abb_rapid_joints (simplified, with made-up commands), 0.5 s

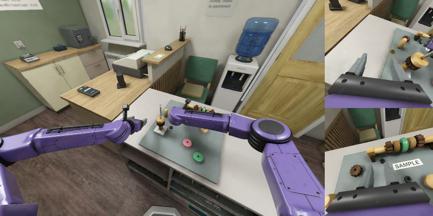R joints 92 20 71 85 6 97 75, 670 -120 81, 75 -37 -55, -44 -90 1, 31. L joints 97 63 72 132 11 69 62, 538 164 128, 81 -14 -57, -17 -98 0, 67. Torso joints 745. Base. Camera 133 5 606, 73 5 -68, 6 -100 0
T_ROB_R: MoveAbsJ [91.6,19.9,71.3,85.4,6.0,97.4,75.5], v10, fine, tool0;
T_ROB_R: g_MoveTo 31.1;
T_ROB_L: MoveAbsJ [97.3,62.9,72.3,132.3,10.7,69.2,61.9], v10, fine, tool0;
T_ROB_L: g_MoveTo 66.5;
Set_torso [744.7];
Set_base [0.0,0.0,0.0];

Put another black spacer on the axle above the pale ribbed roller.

T_ROB_R: MoveAbsJ [87.0,13.6,71.0,69.9,6.3,97.7,78.1], v150, fine, tool0;
